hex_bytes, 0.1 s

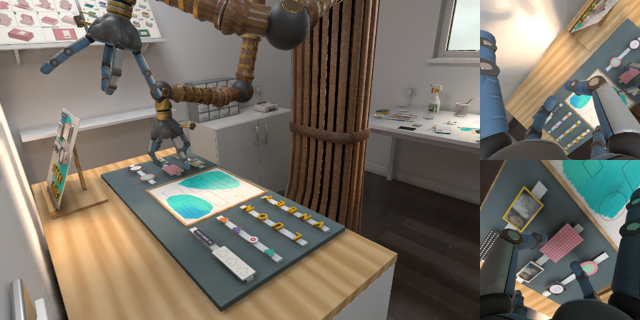R -312 438 1167, 0 100 0, -79 0 -61, 73, tips 0 -47 179, 146 0 157, 0 46 179, -146 0 157. L -359 90 820, -32 94 -12, -54 -8 84, 30, tips 0 26 178, 140 0 162, 0 -24 177, -137 0 165. Base. Camera 505, -2 36 93, 100 6 0

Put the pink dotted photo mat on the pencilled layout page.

8057FF7FE8008008009FA8008008008008008008008008008008008007677068057E57DA8E2D938008008008328007D58007F18067F28007F7800800800
